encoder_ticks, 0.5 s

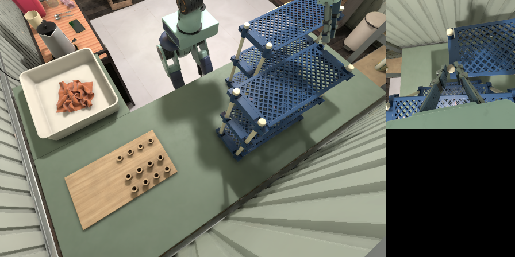R joints -4 26 33 66 -27 66 28, 640 242 1229, 49 8 -87, 16 -99 -1, 22. Torso joints 336. Base. Camera 884 -534 1738, -34 23 -91, 54 84 1
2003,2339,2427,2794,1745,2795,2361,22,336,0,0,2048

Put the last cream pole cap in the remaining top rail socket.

2003,2343,2419,2833,1739,2763,2372,1,336,0,0,2048
